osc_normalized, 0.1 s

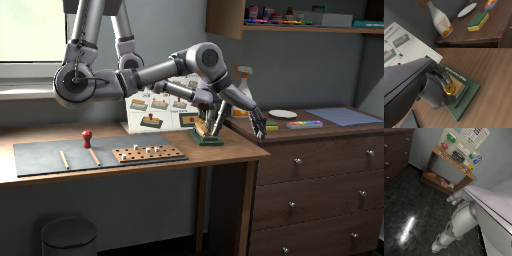R 384 -348 1072, 0 0 -100, 100 0 0, 96, tips 15 -12 123, 26 105 124, 5 106 125, -16 106 122, -40 102 103. L 454 343 871, 0 0 -100, -29 -96 0, 27, tips 14 -25 125, 22 -68 126, 5 -66 125, -12 -43 55, -28 -40 51. Base. Camera 81 -1423 1413, 16 94 -29, 99 -15 6

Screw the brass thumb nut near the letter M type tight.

[0.000, 0.000, 0.000, 0.000, 0.000, 0.000, -1.00, 0.000, 0.000, 0.000, 0.000, 0.000, 0.000, 0.000, 0.000, 0.000, 0.000, 0.000, 0.000, 0.000, 0.000, 0.000, 0.000, 0.000, 0.003, 0.006, -0.005, 0.326, 0.43, 0.000, 0.000, 0.000, 0.000, 0.000, 0.000, 0.000, -0.008, 0.001, -0.001, 0.001, 0.008, -0.001, 0.007, 0.013, 0.000, 0.000, 0.000]
